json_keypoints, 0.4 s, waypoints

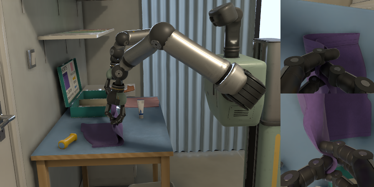R 595 -331 964, 15 0 -99, 99 8 15, 0, tips 0 -1 140, 23 -2 142, 0 14 148, -23 -7 139. L 570 -71 899, 16 0 -99, 99 3 16, 0, tips 0 -1 139, 23 8 139, 0 -15 149, -23 1 143. Base. Camera 439 1238 1352, 0 -97 -24, -100 0 -3
{"right": {"points": [576.9, -330.2, 1082.6, 585.0, -331.4, 962.5, 604.7, -329.9, 965.5], "thumb": [0.0, -0.8, 140.5], "index": [23.0, -2.0, 142.4], "middle": [0.0, 14.2, 147.8], "ring": [-23.0, -7.5, 139.3]}, "left": {"points": [550.5, -71.5, 1017.0, 579.6, -71.1, 900.1, 559.8, -71.7, 896.9], "thumb": [0.0, -1.4, 139.2], "index": [23.0, 7.5, 139.5], "middle": [0.0, -15.4, 148.6], "ring": [-23.0, 0.9, 143.1]}, "base": [0.0, 0.0, 0.000]}

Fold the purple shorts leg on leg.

{"right": {"points": [614.9, -329.4, 1078.6, 619.0, -329.8, 958.2, 638.8, -328.8, 960.6], "thumb": [0.0, 18.6, 126.9], "index": [23.0, -8.4, 138.9], "middle": [0.0, -9.8, 137.7], "ring": [-23.0, -7.6, 139.4]}, "left": {"points": [570.0, -69.7, 1015.0, 599.3, -68.8, 898.2, 579.6, -69.6, 895.0], "thumb": [0.0, -18.3, 127.5], "index": [23.0, 7.2, 139.2], "middle": [0.0, 8.1, 138.1], "ring": [-23.0, 7.8, 139.3]}, "base": [-0.5, -0.1, 0.000]}
